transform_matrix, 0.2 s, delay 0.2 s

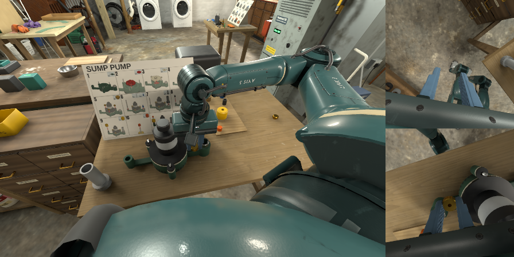R 320 -180 130, 0 0 -100, 39 92 0, 23. L 339 391 265, 0 0 -100, 29 -96 0, 36. Base. Head -31 47. Camera 98 -41 486, 59 -35 -73, -51 -86 0
right matrix: -0.921 0.389 0.000 0.320 0.389 0.921 -0.003 -0.180 -0.001 -0.002 -1.000 0.130; gripper: 0.023
left matrix: 0.958 0.287 -0.004 0.339 0.287 -0.958 0.000 0.391 -0.004 -0.002 -1.000 0.265; gripper: 0.036
base: 0.000 0.000 0.000
head: -0.540 0.817

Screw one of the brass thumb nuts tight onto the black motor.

right matrix: -0.947 0.322 -0.001 0.326 0.322 0.947 0.010 -0.102 0.004 0.009 -1.000 0.134; gripper: 0.000
left matrix: 0.958 0.287 -0.005 0.339 0.287 -0.958 -0.001 0.391 -0.005 -0.001 -1.000 0.265
